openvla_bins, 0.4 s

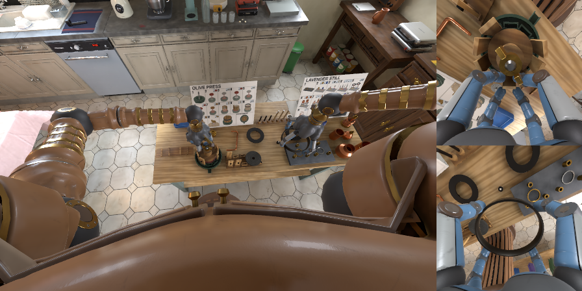R 417 -34 810, 0 42 91, 37 84 -39, 140, tips 0 -79 179, 79 0 179, 0 80 179, -80 0 179. L -105 -14 906, 0 42 91, -2 91 -42, 30, tips 0 25 179, 25 0 178, 0 -25 179, -25 0 179. Base. Camera 1742, 0 -42 -91

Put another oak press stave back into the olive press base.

128 128 128 128 128 128 163 128 128 129 128 128 128 128 128 127 127 129 128 141 109 78 129 134 143 44 128 130 128 130 128 128 128 126 128 126 128 128 128 128 128
